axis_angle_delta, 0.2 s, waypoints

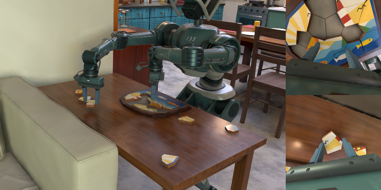R 604 -53 44, 0 0 -100, 57 -82 0, 51. L 300 24 52, 1 0 -100, -66 -75 0, 76. Base. Camera 1195 1204 605, -54 -77 -35, -83 56 5

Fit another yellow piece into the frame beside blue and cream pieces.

right position: -4.0 0.8 1.6; rotation: 0.00 0.00 -1.00 9.5; gripper: 4.6
left position: -0.1 3.8 0.3; rotation: 0.00 0.00 1.00 8.5; gripper: 7.0
base: 0.0 0.0 0.0
